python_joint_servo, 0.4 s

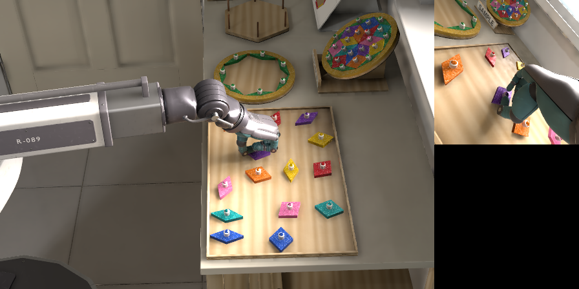R joints -23 88 87 9 -52 -14, 654 301 15, 0 0 -100, 83 57 0, 1, tips 17 33 104, 18 63 104, 6 36 86, -8 32 78, -18 32 70. Torso joints 511. Camera 874 -870 1154, -19 70 -68, 97 22 -4
arm.servo_j([-0.407, 1.542, 0.087, 0.149, -0.908, -0.247])
arm.gripper.move(0.001)
arm.move_thumb(0.017, 0.033, 0.104)
arm.move_index(0.018, 0.063, 0.104)
arm.move_middle(0.006, 0.036, 0.086)
arm.move_ring(-0.008, 0.032, 0.078)
arm.move_little(-0.018, 0.032, 0.070)
torso.move(0.511)

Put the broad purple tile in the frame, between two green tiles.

arm.servo_j([-0.406, 1.535, 0.087, 0.151, -0.901, -0.249])
arm.gripper.move(0.000)
arm.move_thumb(0.017, 0.037, 0.104)
arm.move_index(0.020, 0.056, 0.103)
arm.move_ring(-0.008, 0.031, 0.078)
arm.move_little(-0.018, 0.033, 0.071)
